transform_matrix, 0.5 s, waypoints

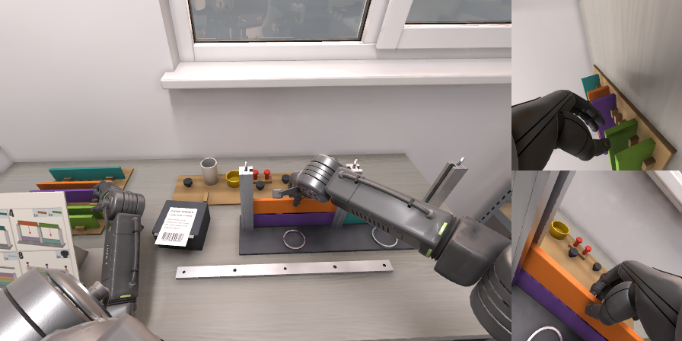R 544 189 117, 2 1 -100, 82 57 2, 4, tips 13 31 104, 20 48 105, 6 48 105, -9 36 47, -18 35 43. L 278 670 67, -48 71 -51, -83 -56 0, 17, tips 12 -25 104, 20 -54 105, 5 -54 105, -8 -33 56, -18 -33 50. Base. Head 32 41. Camera 124 47 604, 63 40 -66, 53 -85 0
right matrix: -0.575 0.818 0.020 0.544 0.818 0.574 0.012 0.189 -0.001 0.024 -1.000 0.117; gripper: 0.004; thumb: 0.013 0.031 0.104; index: 0.020 0.048 0.105; middle: 0.006 0.048 0.105; ring: -0.009 0.036 0.047; little: -0.018 0.035 0.043
left matrix: 0.289 -0.828 -0.480 0.278 -0.424 -0.560 0.712 0.670 -0.858 -0.003 -0.514 0.067; gripper: 0.017; thumb: 0.012 -0.025 0.104; index: 0.020 -0.054 0.105; middle: 0.005 -0.054 0.105; ring: -0.008 -0.033 0.056; little: -0.018 -0.033 0.050
base: 0.000 0.000 0.000
head: 0.560 0.723

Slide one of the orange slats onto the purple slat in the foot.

right matrix: -0.575 0.818 0.022 0.544 0.818 0.575 0.006 0.189 -0.008 0.022 -1.000 0.115; gripper: 0.000; thumb: 0.013 0.039 0.102; index: 0.019 0.044 0.104; middle: 0.005 0.043 0.103; ring: -0.009 0.036 0.046; little: -0.018 0.034 0.044
left matrix: 0.288 -0.828 -0.482 0.277 -0.420 -0.561 0.713 0.671 -0.861 -0.002 -0.509 0.065; gripper: 0.018
